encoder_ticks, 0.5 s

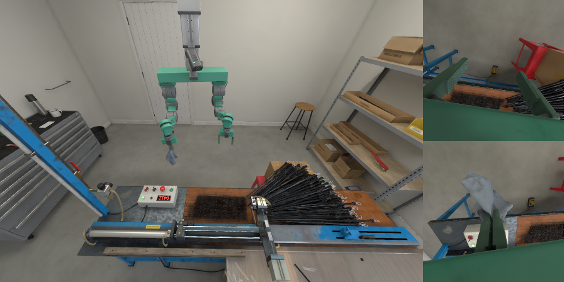R joints -2 -12 74 55 111 158 111, 479 -223 971, 0 0 -100, -3 100 0, 2. L joints 0 -28 87 56 114 155 102, 439 239 973, 0 0 -100, 20 98 0, 104. Torso joints 299. Base. Camera 1359 -6 1782, -76 10 -64, 12 99 1
2028,1911,2887,2670,3307,3851,3307,2,2053,1735,3034,2691,3342,3813,3207,104,299,0,0,2048

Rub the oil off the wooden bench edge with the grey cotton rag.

2029,1909,2889,2670,3306,3851,3304,0,2052,1734,3034,2692,3342,3813,3208,104,299,29,120,2053
